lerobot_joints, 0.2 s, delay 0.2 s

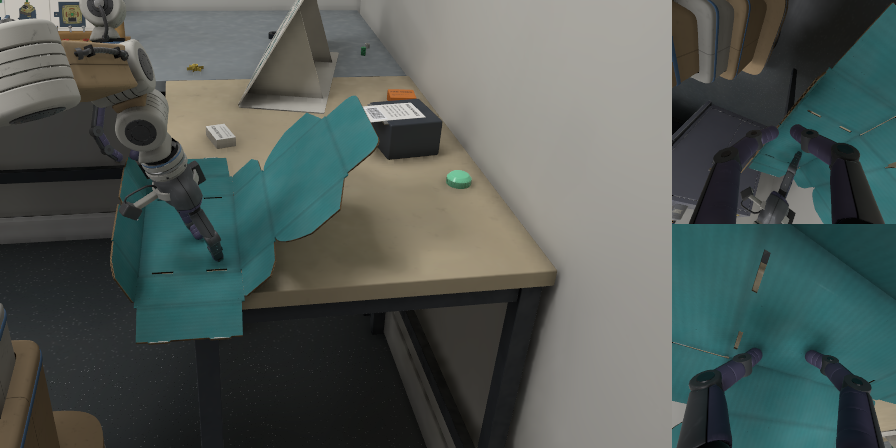R joints 113 4 -116 88 -56 2 62, 488 -57 19, 32 14 -94, -40 92 1, 50, tips 0 -34 146, 0 33 146. L joints 126 35 -115 121 -47 16 32, 366 125 87, 8 -40 -91, 87 48 -14, 12, tips 0 15 145, 0 -14 146. Torso joints 374. Base. Camera 479 -1021 636, 18 84 -52, 98 -18 5
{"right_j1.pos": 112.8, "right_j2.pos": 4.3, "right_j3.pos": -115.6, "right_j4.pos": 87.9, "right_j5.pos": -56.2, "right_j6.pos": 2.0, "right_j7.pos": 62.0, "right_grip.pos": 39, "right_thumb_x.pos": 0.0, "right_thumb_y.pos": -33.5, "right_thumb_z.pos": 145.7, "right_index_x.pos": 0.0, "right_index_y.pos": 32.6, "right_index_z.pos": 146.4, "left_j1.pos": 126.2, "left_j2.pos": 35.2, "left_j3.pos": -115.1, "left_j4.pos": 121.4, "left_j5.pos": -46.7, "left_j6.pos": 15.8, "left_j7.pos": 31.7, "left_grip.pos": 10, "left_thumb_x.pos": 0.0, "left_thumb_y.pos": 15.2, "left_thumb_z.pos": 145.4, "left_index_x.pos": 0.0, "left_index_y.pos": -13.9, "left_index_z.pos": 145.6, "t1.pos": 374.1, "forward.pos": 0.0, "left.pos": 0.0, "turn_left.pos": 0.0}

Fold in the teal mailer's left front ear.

{"right_j1.pos": 111.2, "right_j2.pos": 4.0, "right_j3.pos": -116.6, "right_j4.pos": 87.2, "right_j5.pos": -55.4, "right_j6.pos": 1.4, "right_j7.pos": 61.0, "right_grip.pos": 47, "right_thumb_x.pos": 0.0, "right_thumb_y.pos": -39.4, "right_thumb_z.pos": 147.8, "right_index_x.pos": 0.0, "right_index_y.pos": 36.6, "right_index_z.pos": 148.5, "left_j1.pos": 122.3, "left_j2.pos": 45.9, "left_j3.pos": -114.3, "left_j4.pos": 124.1, "left_j5.pos": -47.6, "left_j6.pos": 18.6, "left_j7.pos": 54.7, "left_grip.pos": 9, "left_thumb_x.pos": 0.0, "left_thumb_y.pos": 14.2, "left_thumb_z.pos": 146.1, "left_index_x.pos": 0.0, "left_index_y.pos": -14.3, "left_index_z.pos": 147.0, "t1.pos": 373.2, "forward.pos": 0.1, "left.pos": -0.1, "turn_left.pos": 0.0}
